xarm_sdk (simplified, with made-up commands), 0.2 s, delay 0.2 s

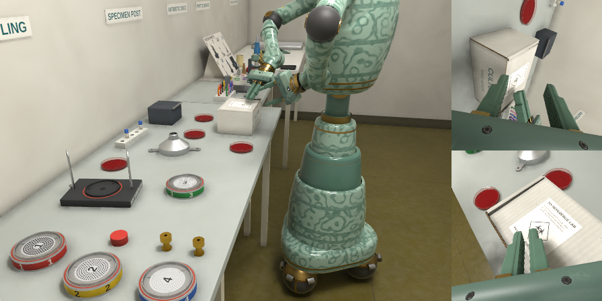R 351 142 131, 35 69 -63, 89 -45 1, 9. L 274 259 168, 86 -27 -43, 45 0 89, 50. Base. Camera 96 1616 523, 22 -89 -39, -97 -23 -1
right.set_servo_cartesian([351.4, 142.3, 130.8, 179.4, -50.7, 63.6])
right.set_gripper_position(66)
left.set_servo_cartesian([273.7, 259.2, 167.6, 115.8, 6.8, 75.5])
left.set_gripper_position(389)
base.move(0.0, 0.0, 0.0)

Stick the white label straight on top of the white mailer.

right.set_servo_cartesian([317.8, 79.4, 182.9, 179.6, -50.7, 63.5])
right.set_gripper_position(414)
left.set_servo_cartesian([273.7, 258.5, 167.5, 115.7, 6.8, 75.5])
base.move(-0.1, 0.1, 0.0)
